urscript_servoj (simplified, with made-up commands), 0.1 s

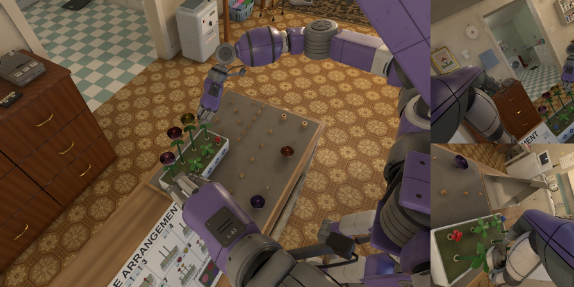R joints 100 28 -90 60 122 -57 -104, 620 -63 196, 44 15 -88, -40 92 -4, 26, tips 15 16 124, 15 70 125, 7 44 72, -10 40 64. L joints 104 116 -51 124 125 -52 -6, 343 350 501, 40 -27 -88, -83 29 -47, 96, tips 15 12 123, 21 -106 124, 4 -106 125, -13 -107 122. Torso joints 486. Base. Camera 223 503 909, 33 -52 -78, -88 -46 -7
right: servoj([1.7524, 0.4839, -1.5628, 1.0462, 2.1358, -1.0007, -1.8160])
right: rq_move(187)
right: set_thumb([0.015, 0.016, 0.124])
right: set_index([0.015, 0.070, 0.125])
right: set_middle([0.007, 0.044, 0.072])
right: set_ring([-0.010, 0.040, 0.064])
left: servoj([1.8085, 2.0192, -0.8979, 2.1668, 2.1845, -0.9038, -0.1029])
left: rq_move(0)
left: set_thumb([0.015, 0.012, 0.123])
left: set_index([0.021, -0.106, 0.124])
left: set_middle([0.004, -0.106, 0.125])
left: set_ring([-0.013, -0.107, 0.122])
set_torso([0.486])
set_base([0.000, 0.000, 0.0000])

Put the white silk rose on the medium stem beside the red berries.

right: rq_move(183)
right: set_thumb([0.015, 0.015, 0.124])
right: set_index([0.015, 0.072, 0.125])
